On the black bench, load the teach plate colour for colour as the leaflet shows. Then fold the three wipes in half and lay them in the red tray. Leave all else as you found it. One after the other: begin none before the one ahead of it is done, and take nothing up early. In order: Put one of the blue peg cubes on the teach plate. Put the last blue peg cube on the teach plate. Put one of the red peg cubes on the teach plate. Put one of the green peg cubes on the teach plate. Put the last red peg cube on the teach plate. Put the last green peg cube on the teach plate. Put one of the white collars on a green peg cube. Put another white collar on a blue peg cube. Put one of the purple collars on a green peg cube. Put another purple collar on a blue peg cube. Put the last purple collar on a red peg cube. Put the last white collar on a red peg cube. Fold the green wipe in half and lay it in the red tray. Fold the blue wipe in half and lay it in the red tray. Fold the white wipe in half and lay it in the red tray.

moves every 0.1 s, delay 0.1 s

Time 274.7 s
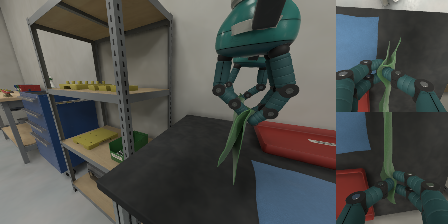C515 R552515338499599516413492549000t500497644i512510647m488510644e598449269 L526514301505600507413500549000t500493639i512480646m488482646e450449292 E505515

B503462501
B503462501
B504462501
B504463501
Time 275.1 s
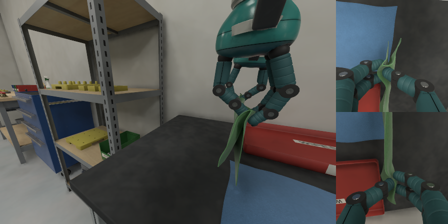C515 R552515338499599516413492549000t500497644i512510647m488510644e598449269 L526514301505600507413500549000t500493639i512480646m488482646e450449292 E505515

B503464500
B503466500
B503468501
B503470501
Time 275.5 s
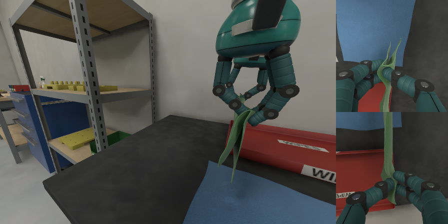C515 R552516338499599516413492549000t500497644i512510647m488510644e599449269 L526514301504600507413500549000t500493639i512480646m488482646e451449292 E505515

B503472501
B502475501
B502478500
B502481500
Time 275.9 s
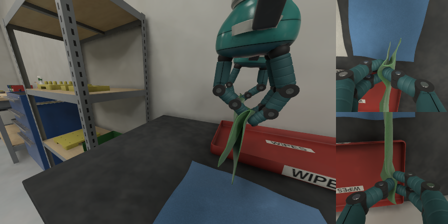C515 R552516338499599516413491549000t500497644i512510647m488510644e597449269 L526514301504600507413500549000t500493639i512480646m488482646e449449292 E505515

B501484500
B501488501
B501491500
B501495500
